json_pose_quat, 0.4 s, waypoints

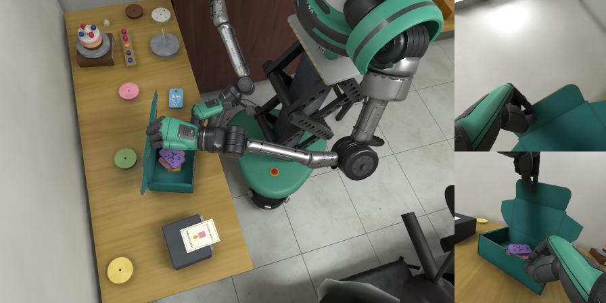R 471 107 869, 45 34 -83, 89 -20 41, 0, tips 17 42 123, 16 54 125, 6 45 63, -10 43 55, -22 41 51. L 603 145 1048, 62 -40 -67, -63 26 -73, 0, tips 15 -40 124, 17 -52 125, 6 -45 63, -10 -43 56, -22 -42 51. Base. Camera 602 552 1792, -20 -36 -91, -93 36 6
{"right": {"position": [0.471, 0.107, 0.869], "rotation": [0.025, 0.717, 0.632, 0.294], "gripper": 0.000, "thumb": [0.017, 0.042, 0.123], "index": [0.016, 0.054, 0.125], "middle": [0.006, 0.045, 0.063], "ring": [-0.010, 0.043, 0.055], "little": [-0.022, 0.041, 0.051]}, "left": {"position": [0.603, 0.145, 1.048], "rotation": [0.173, -0.487, 0.774, -0.366], "gripper": 0.000, "thumb": [0.015, -0.040, 0.124], "index": [0.017, -0.052, 0.125], "middle": [0.006, -0.045, 0.063], "ring": [-0.010, -0.043, 0.056], "little": [-0.022, -0.042, 0.051]}, "base": [0.000, 0.000, 0.000]}

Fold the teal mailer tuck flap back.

{"right": {"position": [0.470, 0.107, 0.869], "rotation": [0.025, 0.716, 0.632, 0.294], "thumb": [0.015, 0.064, 0.113], "index": [0.022, 0.028, 0.112], "middle": [0.006, 0.045, 0.062], "ring": [-0.010, 0.044, 0.055]}, "left": {"position": [0.583, 0.153, 1.032], "rotation": [0.233, -0.452, 0.735, -0.449], "thumb": [0.018, -0.065, 0.112], "index": [0.022, -0.027, 0.112], "middle": [0.006, -0.045, 0.062], "ring": [-0.010, -0.042, 0.056], "little": [-0.021, -0.041, 0.051]}}
